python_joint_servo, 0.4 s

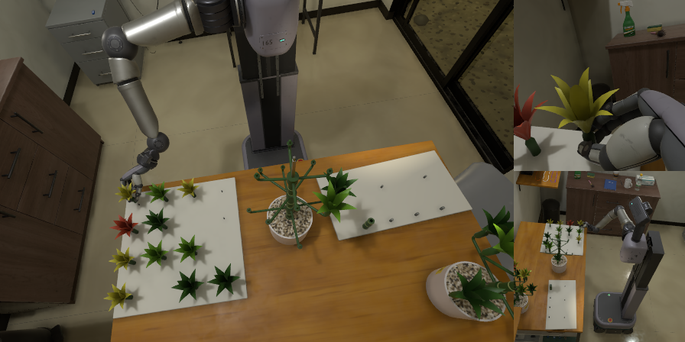R joints 88 83 39 94 -14 53 30, 449 -531 58, 86 -7 -50, -9 -100 0, 6, tips 13 28 104, 20 46 105, 5 48 105, -8 34 49. Torso joints 842. Base. Camera 826 -106 807, -48 -1 -88, 13 99 -9
arm.servo_j([1.538, 1.443, 0.681, 1.640, -0.245, 0.933, 0.519])
arm.gripper.move(0.006)
arm.move_thumb(0.013, 0.028, 0.104)
arm.move_index(0.020, 0.046, 0.105)
arm.move_middle(0.005, 0.048, 0.105)
arm.move_ring(-0.008, 0.034, 0.049)
torso.move(0.842)
base.move(0.000, 0.000, 0.000)

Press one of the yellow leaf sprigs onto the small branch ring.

arm.servo_j([1.716, 1.641, 0.797, 1.857, -0.111, 0.932, 0.115])
arm.gripper.move(0.000)
arm.move_thumb(0.014, 0.038, 0.101)
arm.move_index(0.019, 0.040, 0.103)
arm.move_middle(0.005, 0.043, 0.103)
arm.move_ring(-0.008, 0.035, 0.048)
